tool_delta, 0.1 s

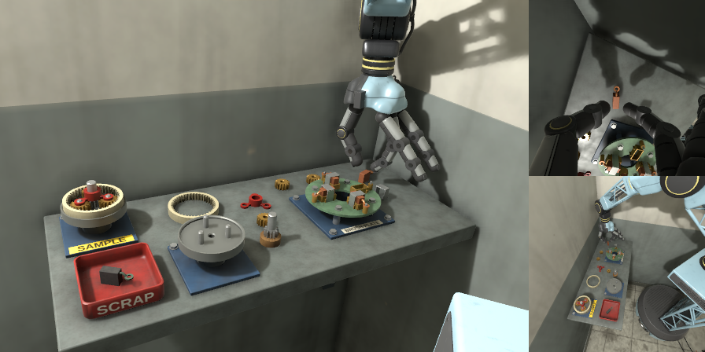R 237 360 802, 6 100 -5, 74 -8 -67, 20, tips 0 -23 176, 30 125 157, 0 20 178, -30 125 157. Camera 411, 3 46 89, 100 -7 0

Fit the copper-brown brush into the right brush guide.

R499500512500500501500t500500500i500500500m500500500r500501500
